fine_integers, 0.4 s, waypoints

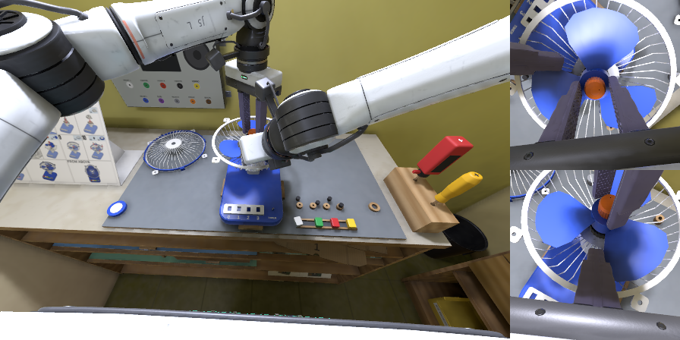R 474 8 168, 58 23 -79, 36 -93 0, 0. L 543 25 196, 0 0 -100, 64 77 0, 39. Camera 148 3 490, 65 3 -76, 4 -100 0
47426,824,16774,-28101,-5233,-9704,0,54267,2548,19615,-10663,-29516,37,3938

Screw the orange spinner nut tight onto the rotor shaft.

47437,829,16744,-28103,-5235,-9701,0,54341,2532,19764,-5060,-30960,-16,3938
